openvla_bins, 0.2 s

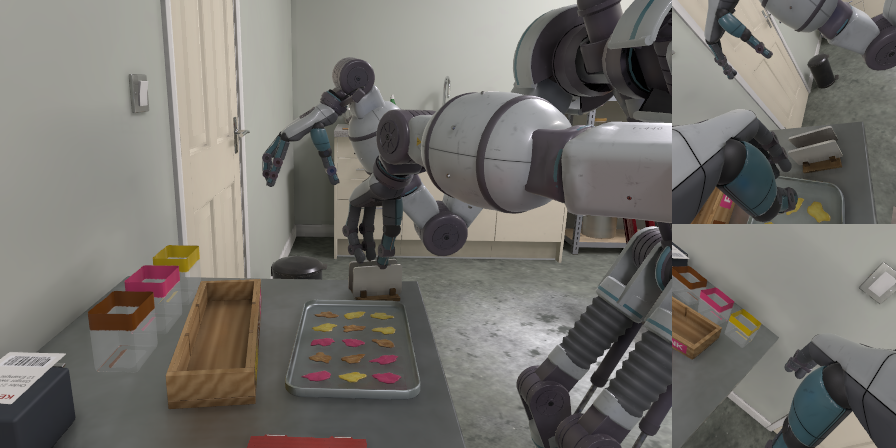R -76 -104 1207, 0 97 26, -99 2 -10, 119, tips 21 -14 152, 30 130 154, 6 130 155. L 70 55 964, 0 97 26, 54 22 -82, 24, tips 22 -36 153, 30 -80 155, 6 -81 154. Base. Camera 418, 0 -97 -26

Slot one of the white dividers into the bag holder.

128 128 128 128 128 128 255 128 128 128 128 128 128 128 128 128 132 129 146 128 148 133 54 128 128 128 128 128 128 128 128 128 128 128 128
